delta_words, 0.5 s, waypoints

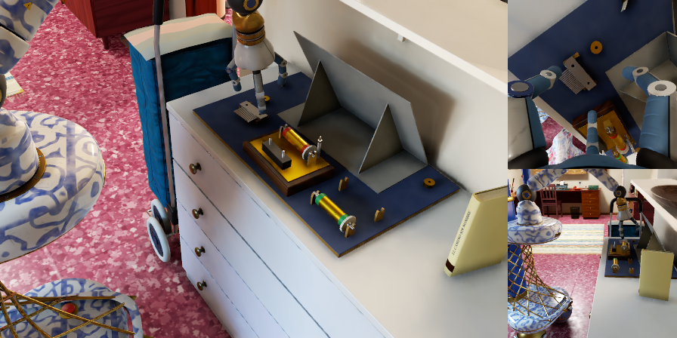R 33 718 1094, 15 98 13, 89 -8 -45, 100, tips 0 -58 147, 50 28 147, -50 29 147. Base. Camera 801, 2 66 75, 100 -3 0

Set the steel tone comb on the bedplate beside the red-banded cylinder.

R right 1 down 31 away 23 tipnear 1 ccw 7 tipright 1 open 1t500500500i500500500m500500500 B500500500
